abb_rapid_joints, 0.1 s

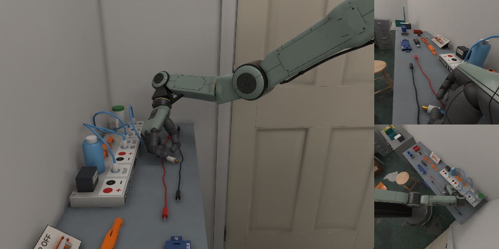R joints 4 47 39 42 -110 -74, 619 89 22, -48 6 -87, 7 100 3, 9, tips 22 36 128, 23 77 131, 8 52 89, -13 48 80. Torso joints 655. Base. Camera 106 768 467, 51 -77 -37, -84 -55 0
MoveAbsJ [4.3,46.8,39.4,41.7,-110.1,-74.3], vmax, fine, tool0;
g_MoveTo 8.8;
Set_thumb [22.1,36.4,128.4];
Set_index [23.4,76.6,130.8];
Set_middle [7.5,51.9,89.0];
Set_ring [-13.4,48.3,80.2];
Set_torso [655.1];
Set_base [0.0,0.0,0.0];

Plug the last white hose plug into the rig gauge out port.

MoveAbsJ [4.4,46.9,38.4,41.9,-109.3,-74.7], vmax, fine, tool0;
g_MoveTo 8.7;
Set_thumb [22.2,36.5,128.4];
Set_index [23.3,76.1,130.7];
Set_middle [7.4,52.0,89.3];
Set_ring [-13.4,48.6,80.0];
